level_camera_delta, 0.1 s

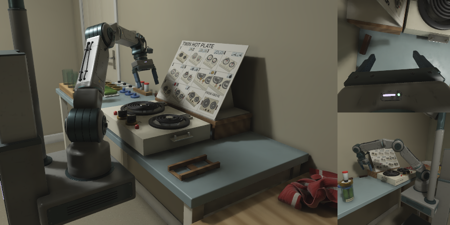R -104 285 1435, 28 92 -28, -69 -1 -73, 108. Base. Camera 412, 0 29 96, 100 0 0

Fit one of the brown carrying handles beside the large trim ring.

R514500547496462493500 B500500500
